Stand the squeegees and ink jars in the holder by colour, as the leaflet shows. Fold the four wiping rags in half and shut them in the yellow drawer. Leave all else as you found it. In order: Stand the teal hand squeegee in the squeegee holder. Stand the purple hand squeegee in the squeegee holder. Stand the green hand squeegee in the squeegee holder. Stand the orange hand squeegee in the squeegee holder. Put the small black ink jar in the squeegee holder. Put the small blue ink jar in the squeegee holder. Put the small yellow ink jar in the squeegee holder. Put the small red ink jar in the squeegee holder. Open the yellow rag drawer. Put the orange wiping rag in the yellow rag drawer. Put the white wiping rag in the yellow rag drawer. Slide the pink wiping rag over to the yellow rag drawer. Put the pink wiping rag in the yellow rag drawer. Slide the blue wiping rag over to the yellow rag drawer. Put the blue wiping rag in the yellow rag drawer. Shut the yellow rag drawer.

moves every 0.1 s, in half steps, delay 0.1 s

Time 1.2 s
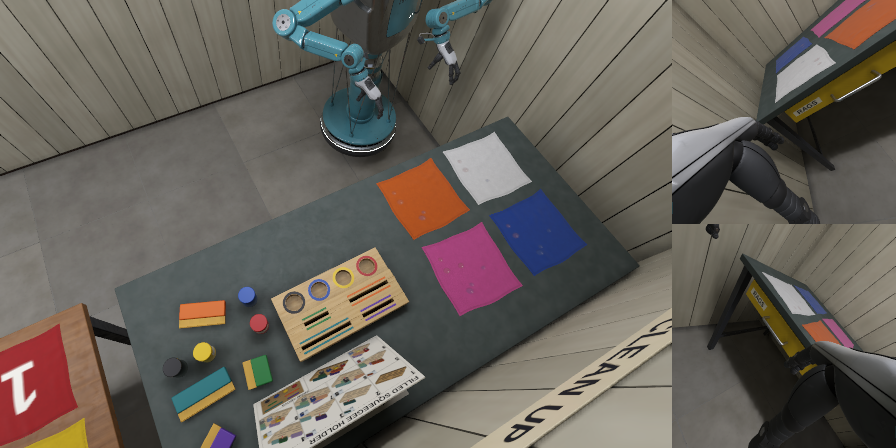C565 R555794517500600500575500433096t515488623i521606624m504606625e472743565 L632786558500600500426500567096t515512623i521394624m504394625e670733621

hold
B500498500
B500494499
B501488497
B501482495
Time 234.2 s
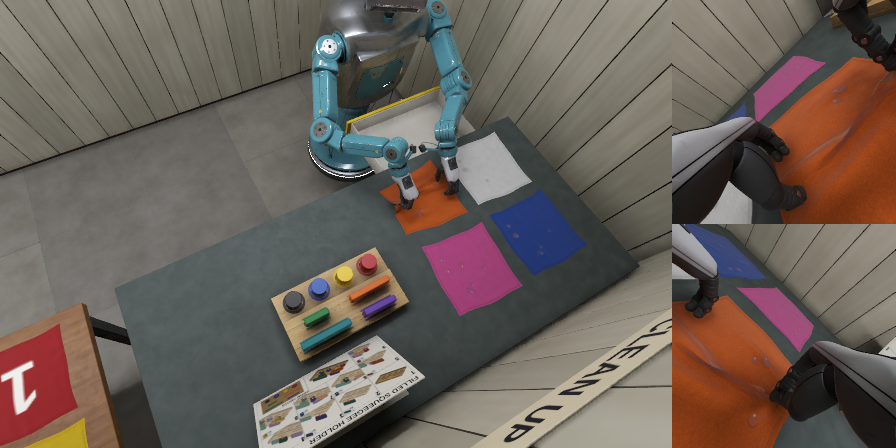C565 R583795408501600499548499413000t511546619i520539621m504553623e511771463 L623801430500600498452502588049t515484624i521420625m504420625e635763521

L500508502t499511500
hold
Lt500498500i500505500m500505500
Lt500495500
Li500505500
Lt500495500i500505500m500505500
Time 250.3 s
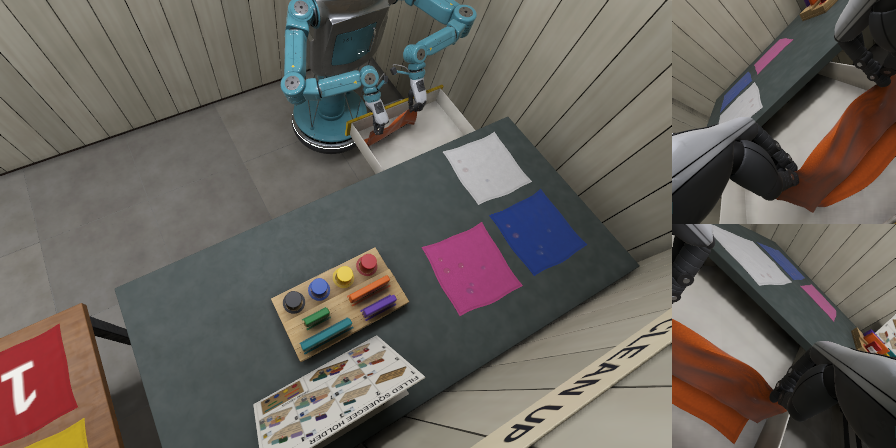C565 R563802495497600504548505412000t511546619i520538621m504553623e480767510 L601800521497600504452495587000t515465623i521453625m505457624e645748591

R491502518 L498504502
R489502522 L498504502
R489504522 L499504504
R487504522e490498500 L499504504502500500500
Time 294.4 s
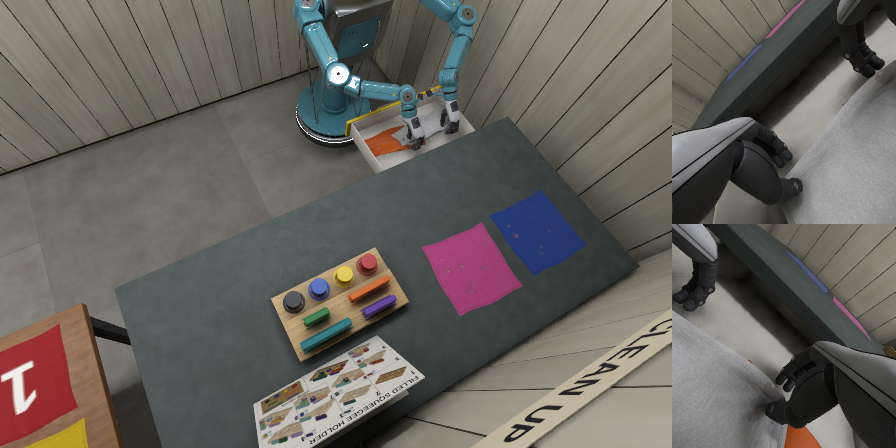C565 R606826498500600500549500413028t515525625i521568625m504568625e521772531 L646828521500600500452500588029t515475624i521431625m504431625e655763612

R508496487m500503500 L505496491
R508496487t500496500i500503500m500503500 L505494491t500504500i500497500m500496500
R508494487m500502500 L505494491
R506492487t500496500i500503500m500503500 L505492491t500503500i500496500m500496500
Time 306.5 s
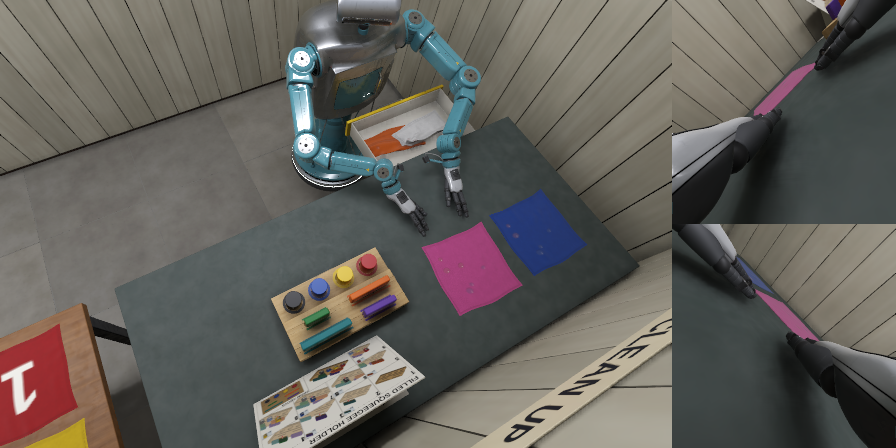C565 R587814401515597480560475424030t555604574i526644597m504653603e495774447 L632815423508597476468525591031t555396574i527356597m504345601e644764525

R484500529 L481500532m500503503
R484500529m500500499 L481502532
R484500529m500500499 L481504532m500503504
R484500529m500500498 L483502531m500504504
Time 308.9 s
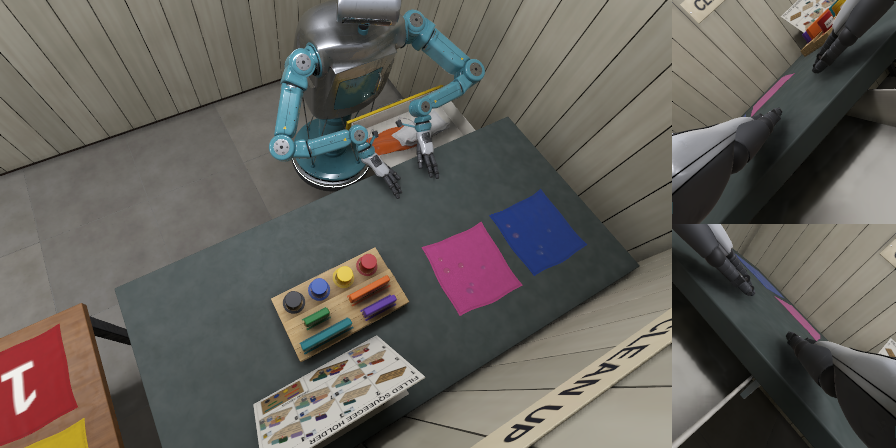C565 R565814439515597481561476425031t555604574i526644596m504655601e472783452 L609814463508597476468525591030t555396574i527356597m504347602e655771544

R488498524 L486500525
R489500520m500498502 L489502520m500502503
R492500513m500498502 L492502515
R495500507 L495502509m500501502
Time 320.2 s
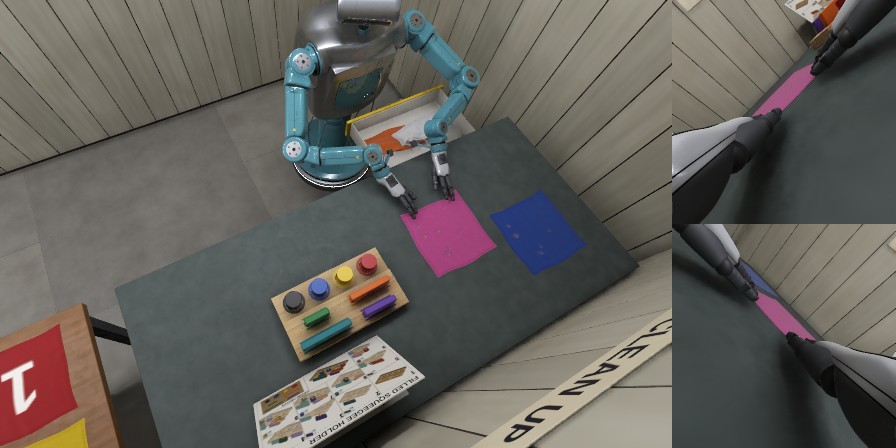C565 R579814417517597481561474425030t555604574i527643597m504654601e484784452 L622814439508597477469525592031t555396574i526356597m505345600e649773535

R487506520m500494507 L487504522m500506507
R487506522 L488504524i501500500m500507507
R487504522 L486504525m500507508
R487504522503500504500 L485504523
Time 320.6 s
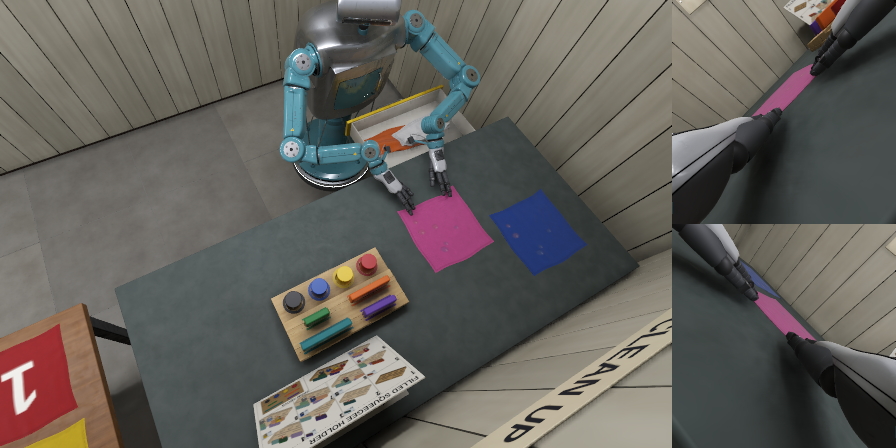C565 R577814421517597481561474425030t555604574i527644597m504655601e482785452 L619814444508597476469525592031t555396574i527356597m504345600e650774538

R487506522m500493507 L487506522m500507508
R487506522 L488506524
R487504522m501493508 L488506524m501508509
R487506522 L488504524
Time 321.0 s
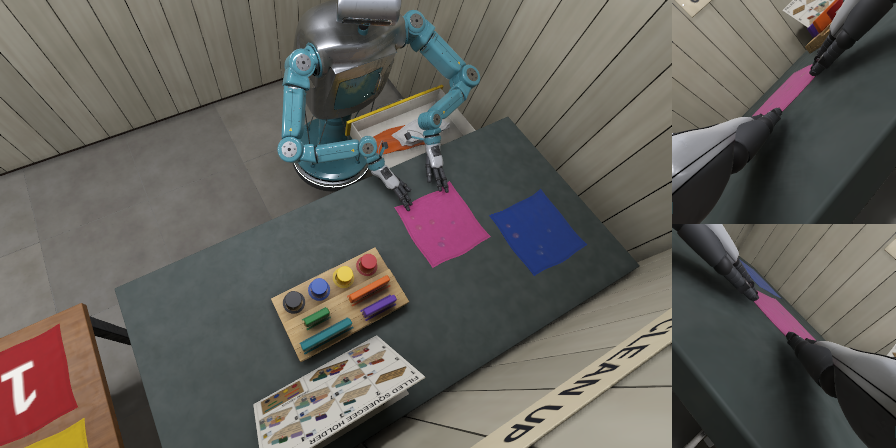C565 R575814426516597480561475425030t555604574i527644597m504654601e480786453 L617814448508597476469525592031t555396574i527356596m504345600e651775540

R487506522 L486504525
R487504522m500492508 L485506523m501509509
R487504522 L485506523
R487506522 L486506525m501509509
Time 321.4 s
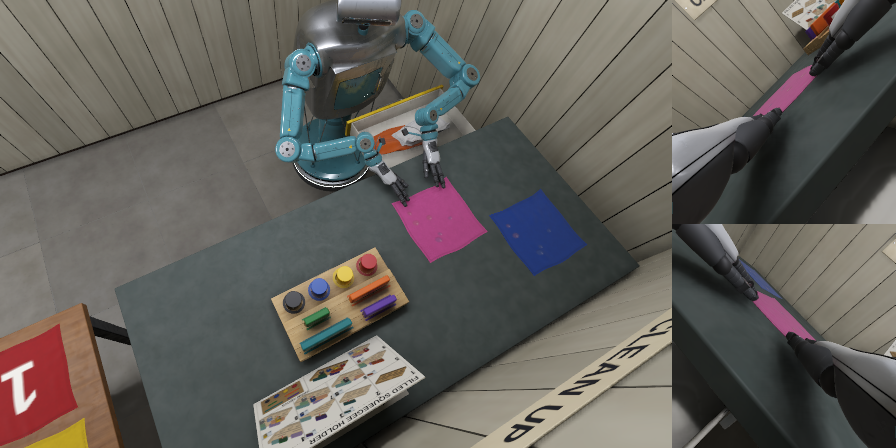C565 R572814430516597480561475425030t555604574i527643597m504653602e477787454 L614814453508597476469525592030t555396574i527356596m504346601e651776542

R487506522 L486504525
R485506523 L488504524
R485506523m501493507 L488506524
R487504522 L486506525
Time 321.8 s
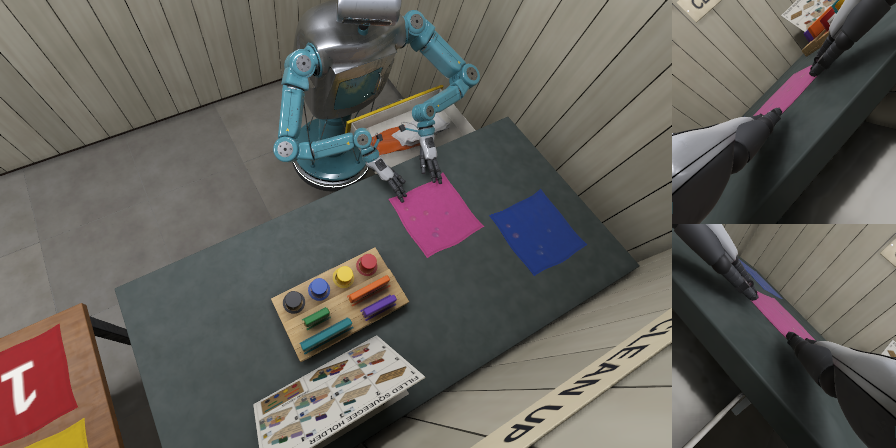C565 R570814434516597481561475425030t555604574i527643597m504653602e475788455 L612814457508597476469525592030t555396574i527356596m505347602e652777544

R487506522 L485504523
R487506522 L487504522m500508509
R487504522 L486506525
R487504522 L486506525
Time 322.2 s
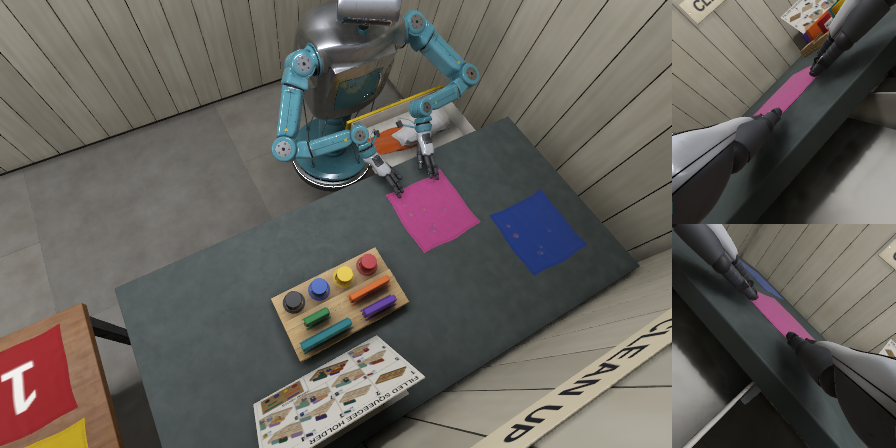C565 R567814439516597481561475425030t555604574i527643597m505653602e473789456 L609814462508597476469525592030t555396574i527356596m505347602e652778545

R487504522m500494506 L487504522
R489506518 L489504520
R492506513 L491506518m500508508
R494506511 L494506513m500508507
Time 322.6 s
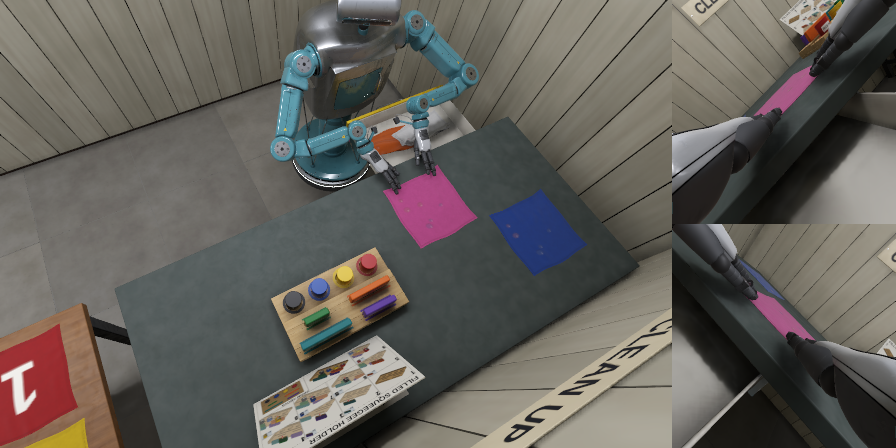C565 R565814443516597481561475425030t555604574i527643597m505653602e472790457 L607814466508597476469525592030t555396574i527356596m504347603e652780547

R495506509 L495506509
Rm500495506
hold
hold
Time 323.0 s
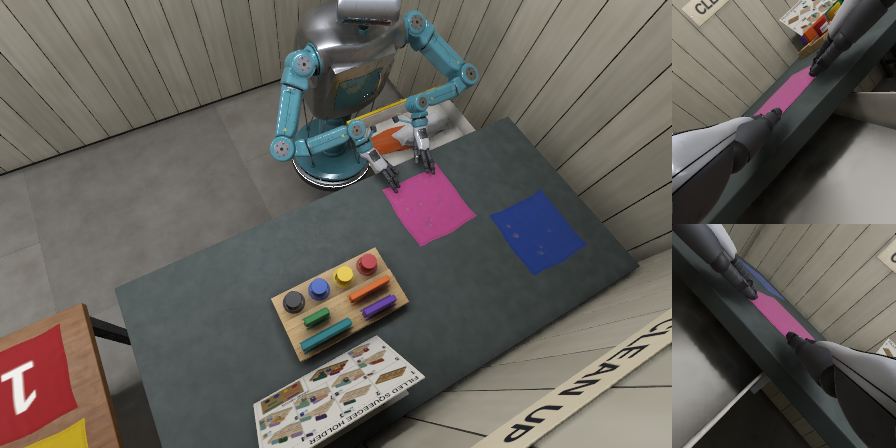C565 R565814444516597481561475425030t555604574i527643597m504653602e472790457 L606814467508597476469525592030t555396574i527356596m504347602e652780547

hold
R498502500 L498502502
R498498500 L498498500
R500492498 L500492500
R502484498 L502484498m500506507
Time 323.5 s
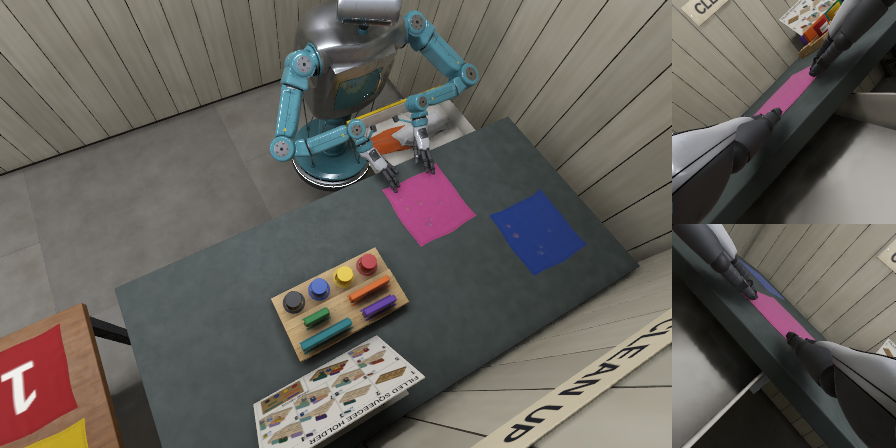C565 R565813444516597481561475425029t555604574i527643597m505652603e472790457 L606813467508597477469525592029t555396574i527356596m504349604e652780547

R505474491502502502500m500496503 L503474491504498501500m500504505
R509464482503504504500m500500499 L507464481504496501500m500501502
R515460469507506505500m500504495 L513458467507494503500m500495495
R521454458509508507500m500505495 L519456456511492504500m500494493
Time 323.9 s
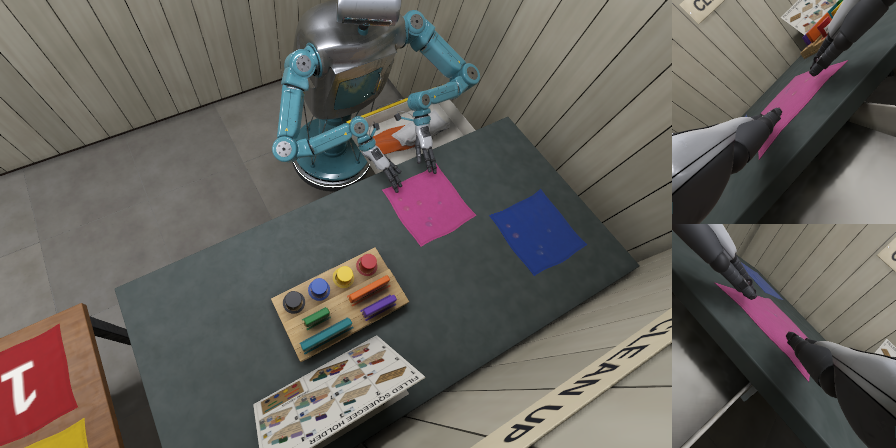C565 R566807441514598483560478423027t555604574i527643597m505649607e475788455 L607807465507598480467522592027t555396574i527356596m504353609e652777544

R526452449511510508500 L523454445513490506500e490460451
R527452445513510508500m500502498 L525452439513490506500e485456448
R529452441513512508500 L526450439513488506500
R527452443511512508500 L525452441513488506500
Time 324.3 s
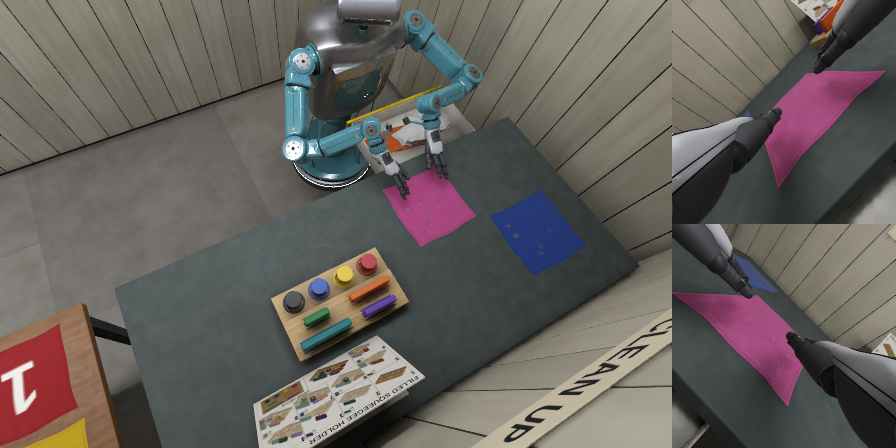C565 R571797430507599491555489417030t555604574i527643597m505653602e485781450 L612797453504599490459511591030t555396574i527356596m504347602e650770534

R524458449510510509500 L522458446513490504500
R521464458509508507500 L519466454511492504500
R514476471507506505500 L513476469507494503500
R510486484 L507486483
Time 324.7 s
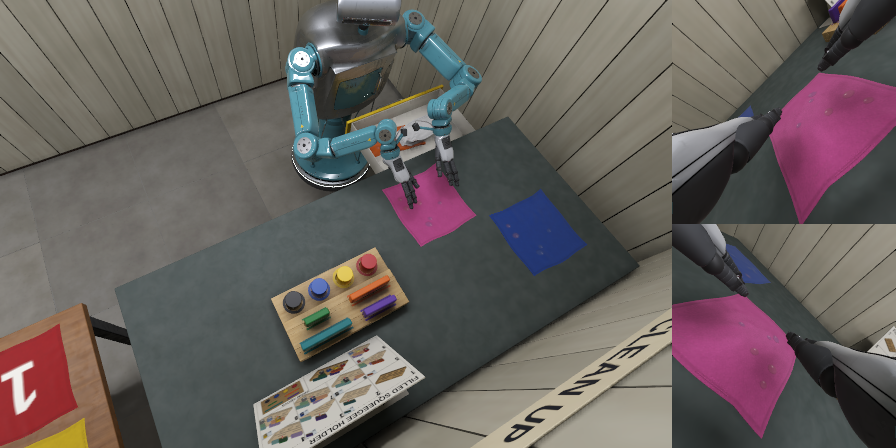C565 R576789420500600499549499413030t555604574i527643597m505653602e496772447 L616789443501600500453501588030t555396574i527356596m504347602e644762524

R505494493 L503494493500498500500
R502498498
Re495494497
L500500500
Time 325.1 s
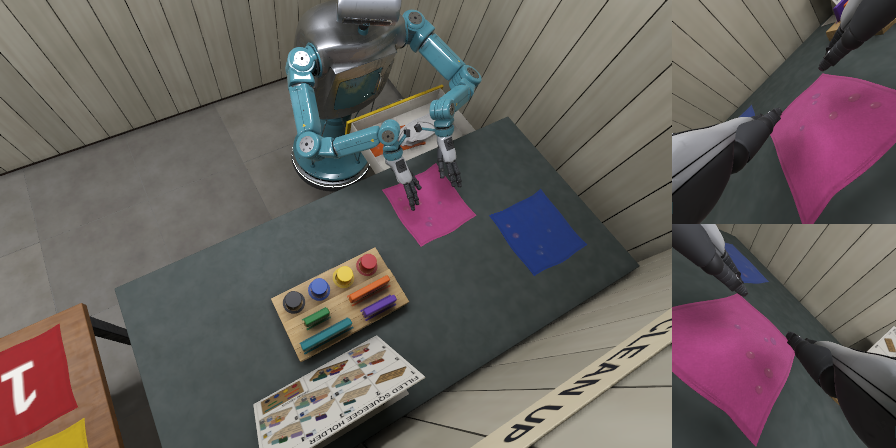C565 R577788419500600499549499413030t555604574i527643597m505653602e499770447 L617788442500600500452500588030t555396574i527356596m504347602e643761522

hold
Li499501501
Lt511508504i499505505m500502502
Lt523532520i497516515m500513511
Lt514563538i496525521m500524518
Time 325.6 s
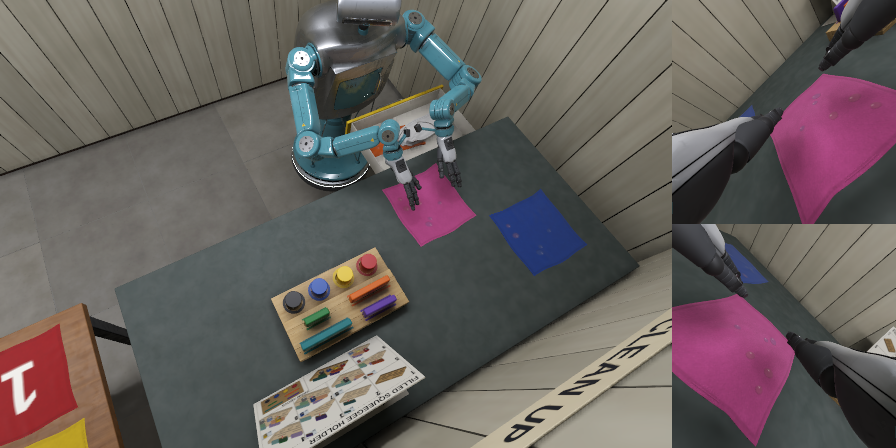C565 R577787419500600499549499413030t555604574i527643597m505653602e498770446 L617788442501600500452500588031t560400576i526359600m504348603e643761522

Lt481586546i495532522m500537519
Lt442588532m500533513
Lt449559514m500523506
Lt464532500
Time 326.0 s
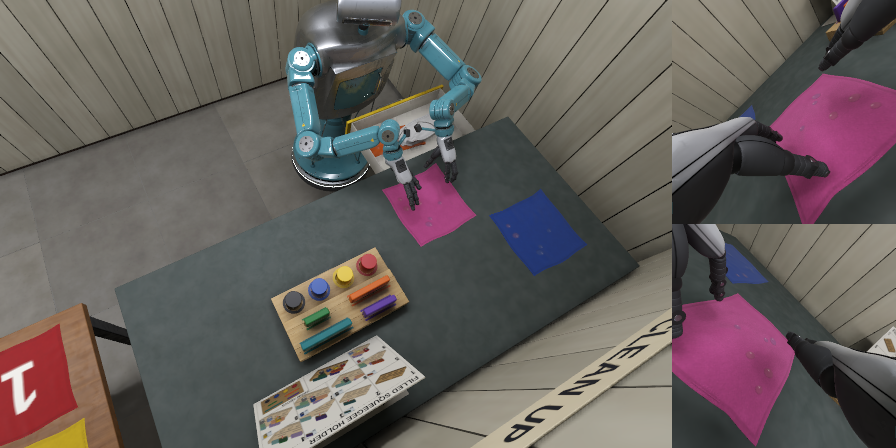C565 R577788419500600499549499413030t555604574i527643597m505653602e498770446 L617788442501600500452500588087t540492626i521392623m504387624e643761522

Lt486513497
Lt492505498
Rt511492504i499495505m500498502 Lt496502499
Rt523467520i497485514m500487511
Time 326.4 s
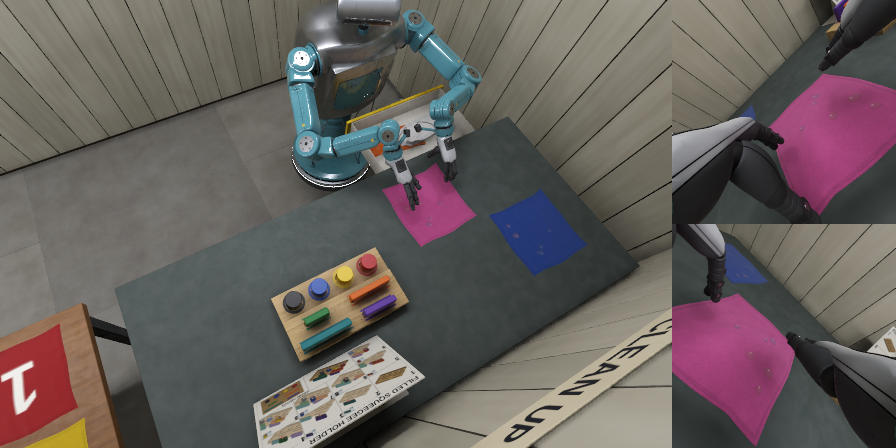C565 R577788419500600499549499413030t555604574i527643597m505653602e498770446 L617788442501600500452500588096t516512623i521395624m504393625e643761522

Rt515437538i496476520m500474518
Rt481414545i496469521m500465518
Rt442412532i497477514m499471513
Rt448441514i498485507m499478506
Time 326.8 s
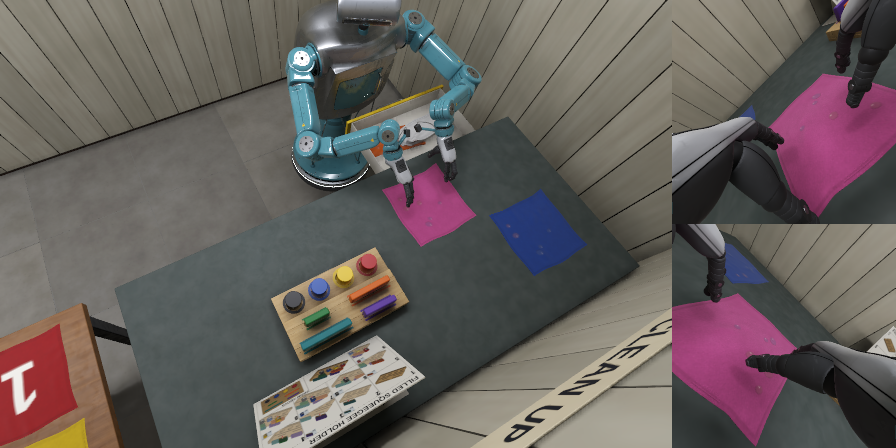C565 R577788419500600499549499413070t565534618i522616620m505623621e498770446 L617788442501600500452500588096t515512623i521395624m504393625e643761522

Rt465468500i499494503m500488503
Rt487487497
Rt492495498
Rm500499500
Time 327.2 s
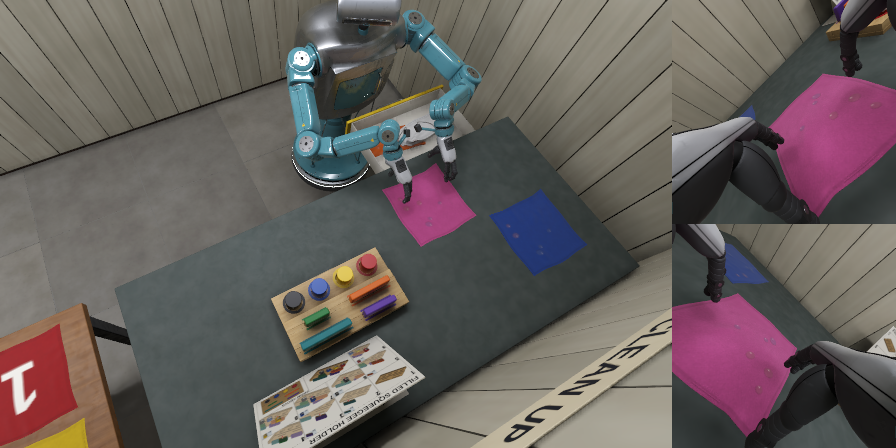C565 R577788419500600499549499413096t519489623i521606624m504607625e498770446 L617788442501600500452500588096t515512623i521395624m504393625e643761522

hold
hold
hold
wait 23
R502500498t500503501i500497501m500497500 L502500498t500497501i500502501m500504500
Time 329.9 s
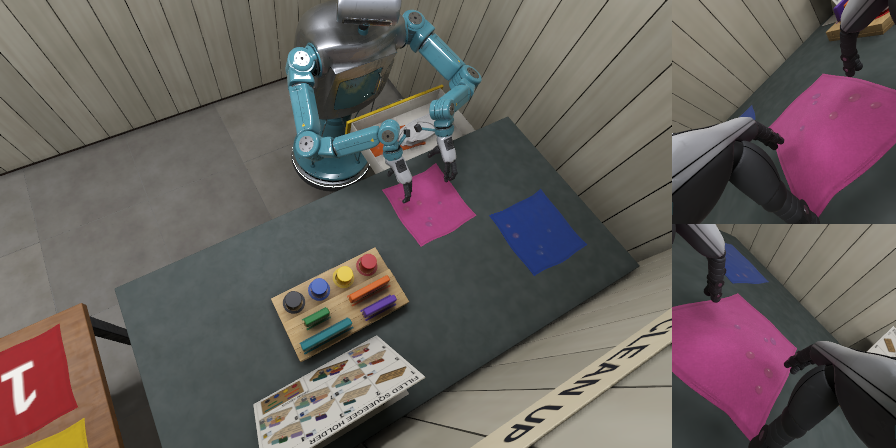C565 R577788419500600499549499413096t515488623i521606624m504606625e498770446 L617788442501600500452500588096t515512623i521395624m504393625e643761522

R503502493t500506502i500494501 L503502493t500494502i500503501m500503500
R506504489i500494501m500495500 L506504489i500505501m500505500
R510506484t500506501i500494501m500495500 L510504484t500493501i500505501m500505500
R515506481t500505500i500496500m500495500 L511506480t500496500i500505500m500505500
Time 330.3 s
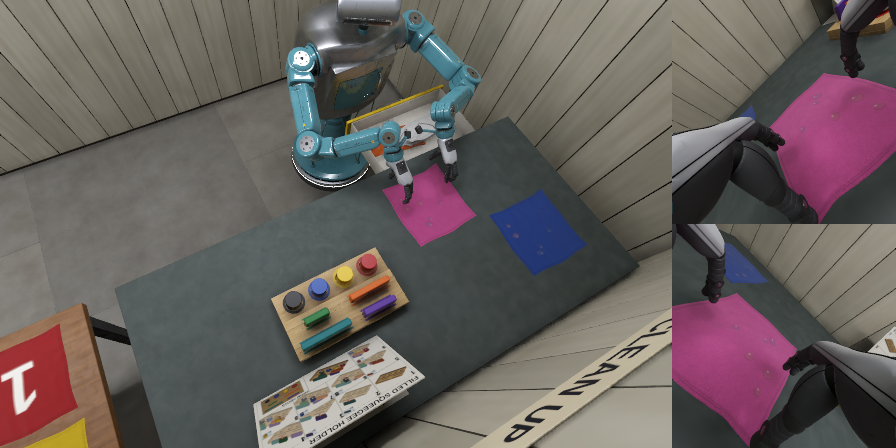C565 R577788417500600499549499413093t515493624i521600625m504602625e499770446 L618788440501600500452500587094t515507625i521399626m505398625e643761522

R517506477t500504500i500495500m500495500 L512506476i500504500m500505500
R516508475t500504500i500496500m500495500 L514506473t500498499m500505500
R517508477t500504500i500495500m500495500 L514506473498498500500t500496500i500504500m500505500
R517506477t500504500i500495500m500495500 L514508475t500495500m500505500
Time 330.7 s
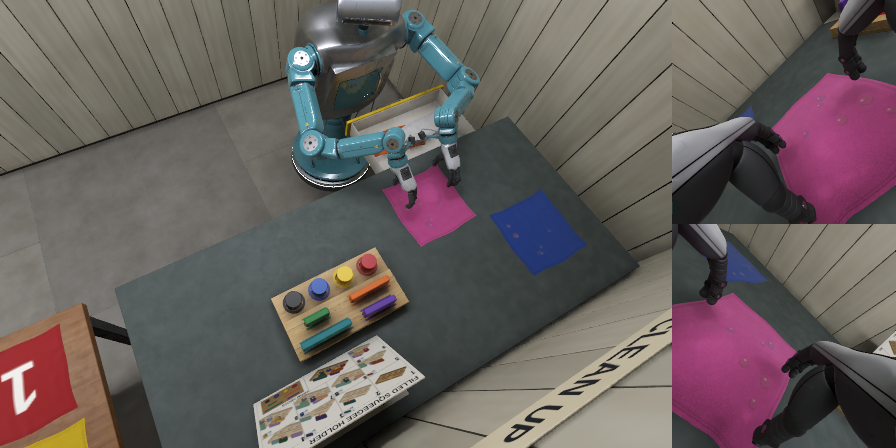C565 R581790412500600499549500413082t515498625i521594625m504596625e502769447 L621790435500600500451500587083t516502624i521404626m505404625e641760520

R516506475t500504500m500495500 L514508475t499495500i500506500m500505500
R516508475500500498500t500504500i500495500m500495500 L514506475t500495500i500503500m500505500
R517508477t500504500i500495500m500495500 L512506476498500498500t500496500i500505500m500505500
R517506477t500504500i500495500m500495500 L512508476t500495500m499505500
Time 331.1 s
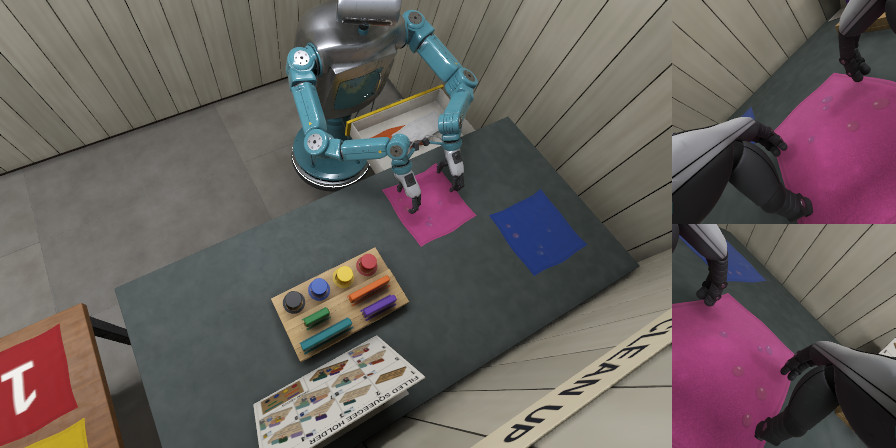C565 R584791407500600499549499413071t515503625i521588625m504590625e505767447 L624791429500600500451501587072t515496624i521410626m505410625e638760518

R517508477498498500500t500504500i500496500m500495500 L514508475i500503500m499505500
R515510477t500504500m500496500 L514510475500498500500t500496500i500503500m500504500e488490490
R513510480t500504500 L511512478t500497500i500503500
R511514480500500498500t500506500i500496500m500498500 L509514482i500503500
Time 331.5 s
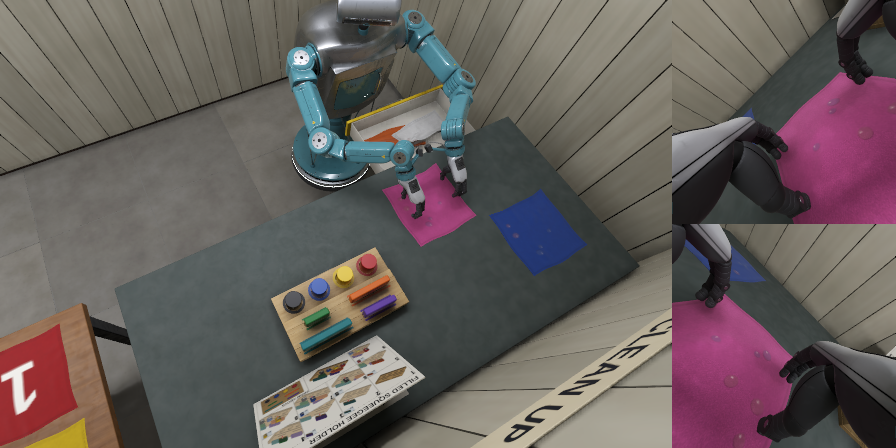C565 R588793402500600499549499413061t515508625i521584625m504584625e509766448 L627793424501600499450501587063t515492624i521414626m504415625e636759515

R510518484t500501500i501500500m500499500 L508518485t500495500m500502500
R508522489t500504500i500497500m500498500 L508520489t500499500m500501500
R507522491t500499500i500502500m499500500 L507520491t500496500i500502500m500502500
R503518493 L503518493t500501500i500501500m500499500
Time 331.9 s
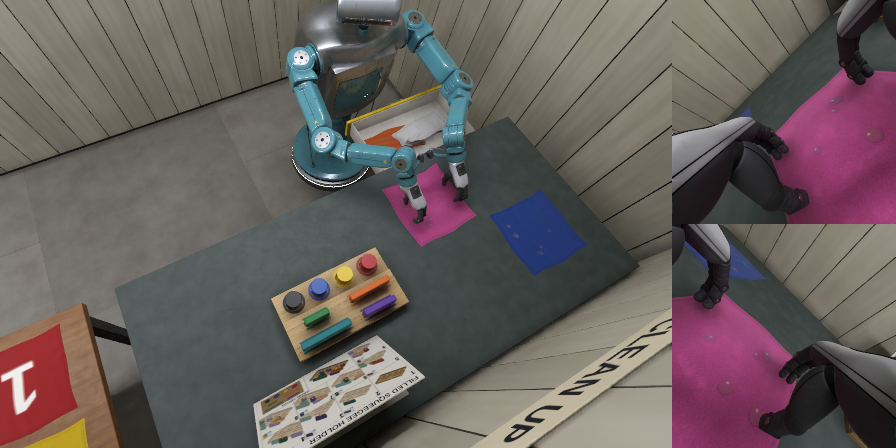C565 R590797399501600499550499413056t515512625i521582625m504583625e512766449 L628797421501600499450501587057t515489624i521416626m504417625e633759514

R501516496m500501500 L501516496
R502514498 L500514498m500499500
R500512500 L500512500
R500508500 L500508500
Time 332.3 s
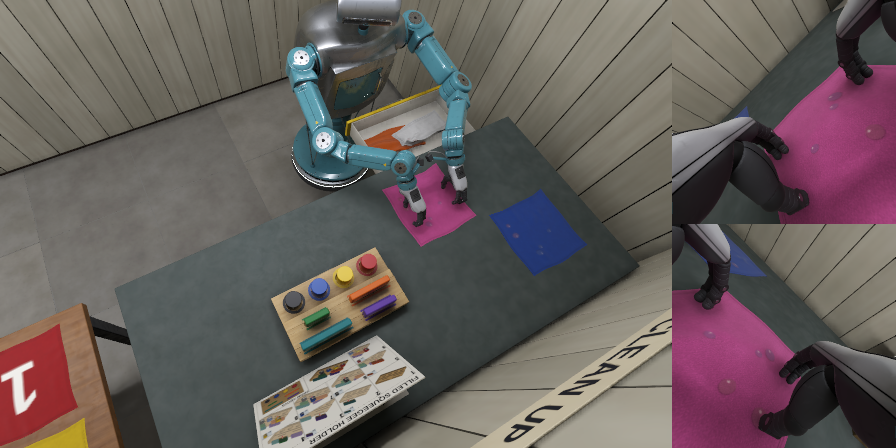C565 R590800398501600499550499413058t515511625i521583625m504583625e512767450 L628800420501600499450501587058t515489624i521417626m504416625e632761513

hold
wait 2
R500502500 L500502500
R500504500 L500504500
R500506500 L500504500
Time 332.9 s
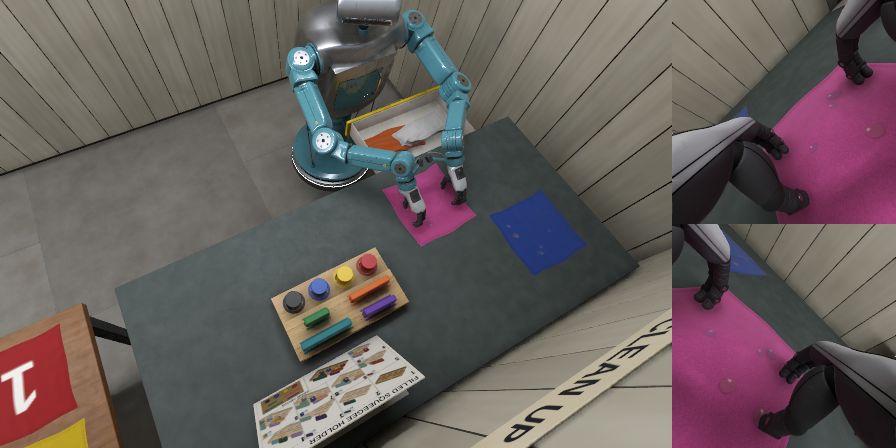C565 R590801398501600499550498413058t515510625i521583625m504583625e512768450 L628801420501600499450501587058t515489624i521417626m504416625e632761513

R500508500 L500506500
R500510500
L502508500
Lt500501500
R500508500
Rt500499500
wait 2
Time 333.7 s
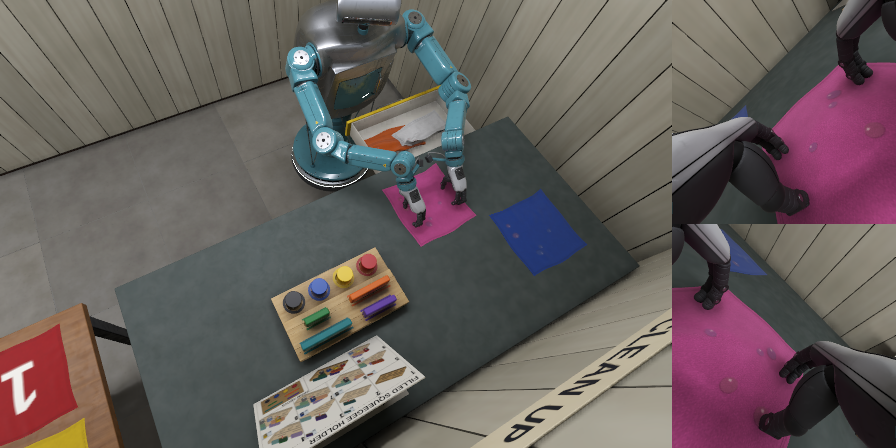C565 R590801398501600499549499413058t515511624i521583625m504584625e513768450 L628801420501600499450501587058t515490624i521417626m504416625e632761513

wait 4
Lm499500500
R500510500t500505500i500495500m500495500 Lt500495500i500504500m500505500
hold
R500508500i500495500m500495500 Li500504500m500505500
Ri500495500m500495500 Lt500495500i500505500m500505500
Ri500495500m500495500 Li500505500m500505500
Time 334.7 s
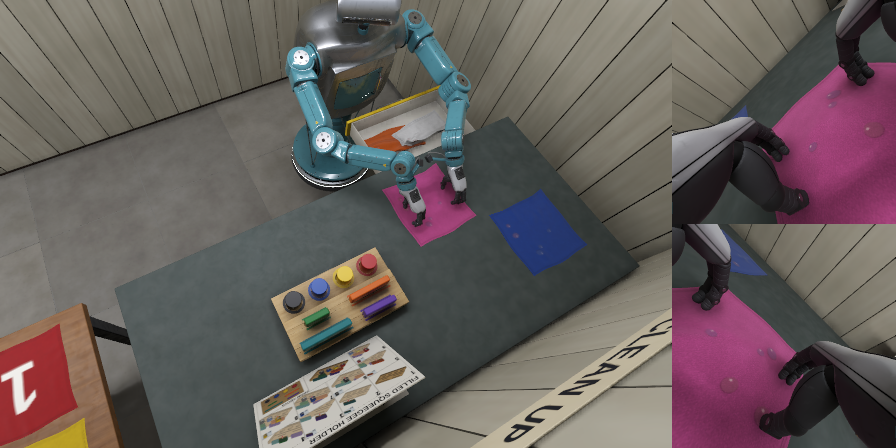C565 R590801399501600499550499413054t515511624i521579625m504581625e513768450 L628801420501600499450501587054t515489624i521420626m504420625e632761513

Rt501500500i500495500m500495500 Lt500499500i500505500m500505500
R500510498i500495500m500495500 Li500506500m500505500
Ri500495500m500495500 Li500506500m500505500
R500508498502500502500i500494500m500495500 Lt500499500i500507500m500505500
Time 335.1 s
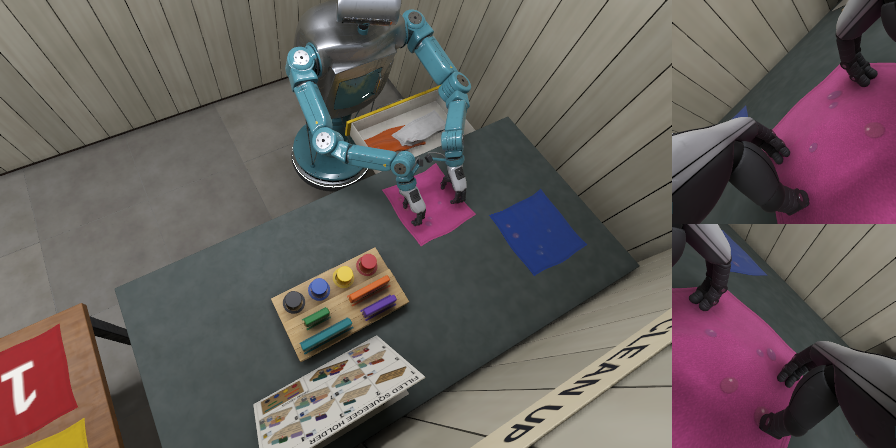C565 R590801399501600499550498413049t515511624i521574626m504576625e513768450 L628801420501600499450501587050t515490624i521424626m504425625e632761513

Ri500494500m500494500 Li500507499m500505500
R498510500t500501500i500494500 Li500505499m500505500
Ri500493499m500494499 L500510502i500503499m500505500
Ri500497499m500494499 Lm500505500
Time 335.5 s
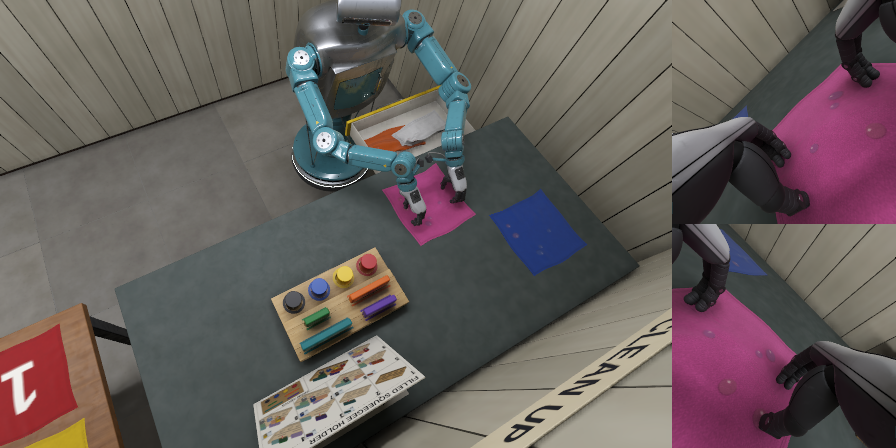C565 R591801398501600499550499413045t515511624i521570626m504572626e513768450 L629801420501600499450502587045t515490624i521429626m504431626e632762513

R498510502m500495500 Lm500506500
Rm500496500 L500508502t500492500i500503500m500503499
Ri500498499m500496500 Lt501481498i500511498m500506497
Rm500495500 Lt502470495i500518496m500510496
